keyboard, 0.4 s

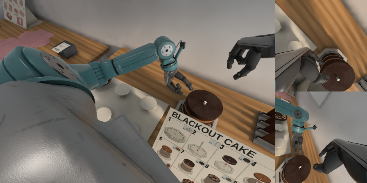R 295 288 308, 0 100 0, -5 0 100, 16, tips 15 25 125, 15 69 125, 7 43 75. L 210 467 369, 76 45 -46, 39 -89 -23, 25, tips 15 -19 124, 15 -75 125, 6 -44 74. Base. Head 52 52. Camera 1485, 0 79 61, 100 0 0

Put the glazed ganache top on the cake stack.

R> x1 L> a43 r30 w18 q3 x7 thumb 1 -6 -1 index 1 6 -1 middle 0 0 -2
